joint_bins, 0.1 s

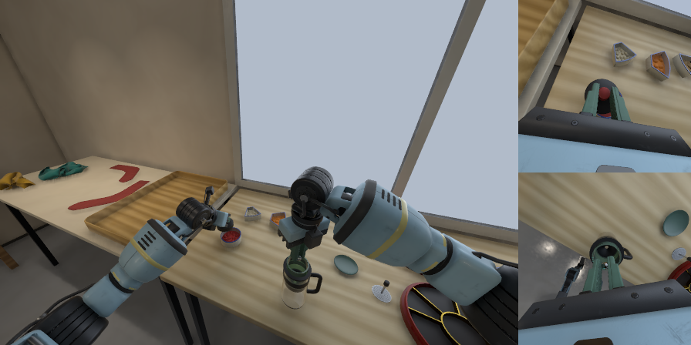R joints 108 10 -71 83 -105 102 32, 539 -7 190, 4 4 -100, 61 -80 -1, 12. L joints 69 30 -30 88 -151 67 20, 704 277 113, 72 -8 -69, -12 -99 0, 20. Torso joints 385. Base. Camera 212 21 579, 88 20 -44, 22 -97 0

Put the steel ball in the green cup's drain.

127 129 127 128 127 127 128 1 128 128 128 128 128 128 128 0 128 128 128 128
